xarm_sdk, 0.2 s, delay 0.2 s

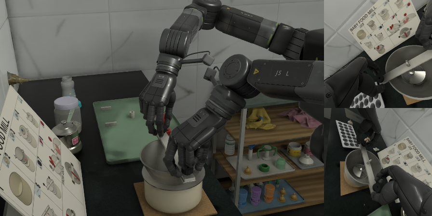R 522 -77 156, 0 0 -100, 67 74 0, 34, tips 15 22 124, 24 72 126, 6 72 126, -10 40 66, -21 39 59. L 519 119 157, 0 -1 -100, -100 -8 0, 34, tips 15 -23 124, 23 -71 126, 6 -71 125, -10 -40 66, -21 -39 60. Base. Camera 739 738 589, -23 -88 -41, -97 26 -1
right.set_servo_cartesian([521.5, -77.0, 156.3, -179.9, 0.1, 137.8])
right.set_gripper_position(303)
right.move_thumb(15.0, 22.4, 124.3)
right.move_index(23.9, 71.6, 125.8)
right.move_middle(5.8, 71.6, 125.7)
right.move_ring(-9.5, 40.3, 65.8)
right.move_little(-21.3, 38.7, 59.4)
left.set_servo_cartesian([518.6, 118.9, 157.0, 179.9, -0.6, -85.2])
left.set_gripper_position(297)
left.move_thumb(14.8, -22.7, 124.4)
left.move_index(23.4, -71.0, 125.5)
left.move_middle(6.3, -71.4, 125.4)
left.move_ring(-9.6, -40.3, 65.9)
left.move_little(-21.2, -38.7, 59.9)
base.move(0.0, 0.0, 0.0)

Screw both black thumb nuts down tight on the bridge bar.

right.set_servo_cartesian([522.5, -78.1, 155.7, -179.8, 0.2, 179.1])
right.set_gripper_position(302)
right.move_thumb(15.2, 22.6, 124.3)
right.move_index(23.8, 72.0, 125.8)
right.move_ring(-9.5, 40.5, 65.9)
right.move_little(-20.7, 38.6, 59.5)
left.set_servo_cartesian([519.8, 117.6, 157.2, 179.8, -0.1, -43.7])
left.set_gripper_position(299)
left.move_thumb(15.0, -22.2, 124.4)
left.move_index(23.4, -71.1, 125.5)
left.move_middle(6.3, -70.8, 125.2)
left.move_ring(-9.6, -39.5, 65.7)
left.move_little(-21.0, -38.7, 60.1)
